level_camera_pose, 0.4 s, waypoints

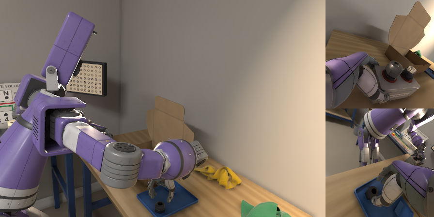R 29 562 741, 0 100 0, -91 0 41, 45, tips 15 17 125, 24 77 125, 6 77 126, -10 40 66. L -301 581 1212, 37 54 -75, -90 0 -44, 70, tips 15 -5 124, 23 -90 126, 6 -90 125, -10 -43 55. Base. Camera 626, 2 29 96, 100 -6 0
R507640435500600500409500541045t500500500i500500500m500500500r500500500 L425645553537554425410500456070t500500500i500500500m500500500r500500500 B500500500

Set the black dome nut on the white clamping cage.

R507649435500600500409500541045i500500501r500500499 L425645553537554425410500456056t502468496i499515500m500516498
